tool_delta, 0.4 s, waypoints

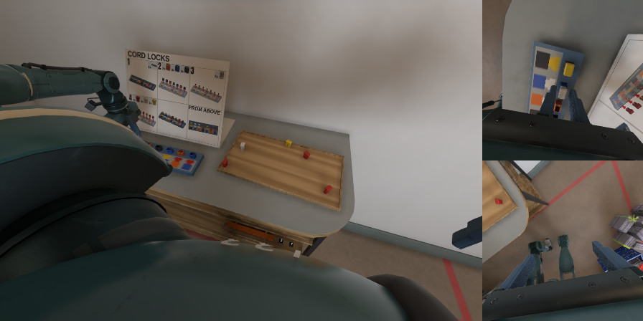R 336 250 51, 0 100 0, 77 0 -64, 110. L -388 458 524, 1 100 0, 27 0 96, 24. Base. Head 40 48. Camera 1282, 0 74 67, 100 0 0

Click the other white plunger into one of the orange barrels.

L491499474500500497500
